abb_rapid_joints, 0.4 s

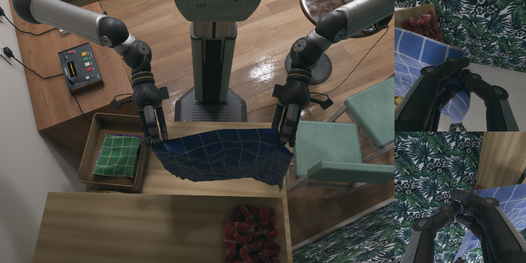R joints 103 62 -91 132 -42 -46 -53, 629 -166 1348, 93 24 -29, -27 -8 -96, 0, tips 0 -8 145, 23 -5 144, 0 8 149, -23 -2 144. L joints 123 59 -113 132 -34 -42 -50, 630 156 1362, 92 -27 -28, 27 -8 96, 0, tips 0 9 145, 23 5 144, 0 -8 150, -23 4 144. Torso joints 881. Base. Camera 874 -39 2008, -38 -3 -93, -1 100 -3
T_ROB_R: MoveAbsJ [103.3,62.2,-91.3,132.3,-42.2,-45.7,-53.4], vmax, fine, tool0;
T_ROB_R: g_MoveTo 0.0;
T_ROB_R: Set_thumb [0.0,-8.5,145.0];
T_ROB_R: Set_index [23.0,-5.3,143.9];
T_ROB_R: Set_middle [0.0,7.7,149.1];
T_ROB_R: Set_ring [-23.0,-2.1,144.2];
T_ROB_L: MoveAbsJ [123.2,59.1,-113.0,131.8,-34.0,-41.9,-49.7], vmax, fine, tool0;
T_ROB_L: g_MoveTo 0.0;
T_ROB_L: Set_thumb [0.0,8.8,145.1];
T_ROB_L: Set_index [23.0,4.6,144.0];
T_ROB_L: Set_middle [0.0,-8.0,149.5];
T_ROB_L: Set_ring [-23.0,3.7,144.4];
Set_torso [881.5];
Set_base [0.0,0.0,0.0];

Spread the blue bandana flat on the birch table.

T_ROB_R: MoveAbsJ [101.5,61.2,-95.2,129.3,-37.4,-45.3,-57.1], vmax, fine, tool0;
T_ROB_R: Set_thumb [0.0,2.2,140.0];
T_ROB_R: Set_index [23.0,-4.9,144.3];
T_ROB_R: Set_middle [0.0,-5.1,144.1];
T_ROB_R: Set_ring [-23.0,-1.8,144.6];
T_ROB_L: MoveAbsJ [119.4,59.1,-114.7,129.5,-30.8,-41.7,-53.5], vmax, fine, tool0;
T_ROB_L: Set_thumb [0.0,-3.1,139.4];
T_ROB_L: Set_index [23.0,4.9,143.8];
T_ROB_L: Set_middle [0.0,5.3,143.8];
T_ROB_L: Set_ring [-23.0,4.5,144.0];
Set_torso [880.5];
